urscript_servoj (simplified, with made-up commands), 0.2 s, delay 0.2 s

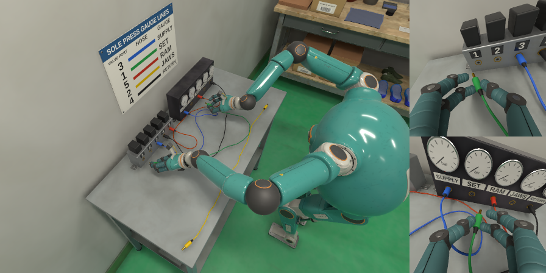R joints 139 21 -114 84 -126 64 5, 665 84 75, 84 -2 -54, 15 -95 28, 11, tips 0 -12 146, 12 22 146, -12 10 143. L joints 129 97 -124 101 -146 31 -21, 658 498 66, 81 20 -55, 5 -96 -28, 12, tips 0 13 146, 12 -23 146, -12 -10 144. Torso joints 379. Base. Camera 182 844 945, 35 -51 -78, -82 -57 1
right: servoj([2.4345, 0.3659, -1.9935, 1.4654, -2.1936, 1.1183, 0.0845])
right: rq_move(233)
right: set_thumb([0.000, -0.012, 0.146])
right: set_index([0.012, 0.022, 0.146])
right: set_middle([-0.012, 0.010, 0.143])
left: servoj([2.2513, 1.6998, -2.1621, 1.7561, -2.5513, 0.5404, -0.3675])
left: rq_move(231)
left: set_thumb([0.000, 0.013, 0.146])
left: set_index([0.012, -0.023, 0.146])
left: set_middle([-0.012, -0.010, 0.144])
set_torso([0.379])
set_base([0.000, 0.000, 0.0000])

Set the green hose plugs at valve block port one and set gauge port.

right: servoj([2.3490, 0.3486, -2.0300, 1.2720, -2.2664, 0.8510, -0.0620])
right: rq_move(255)
right: set_thumb([0.000, 0.002, 0.139])
right: set_index([0.012, 0.023, 0.146])
right: set_middle([-0.012, -0.010, 0.133])
left: servoj([2.3640, 1.5891, -2.4740, 1.4688, -2.2571, -0.0322, -0.7346])
left: rq_move(255)
left: set_thumb([0.000, 0.000, 0.141])
left: set_middle([-0.012, 0.012, 0.133])
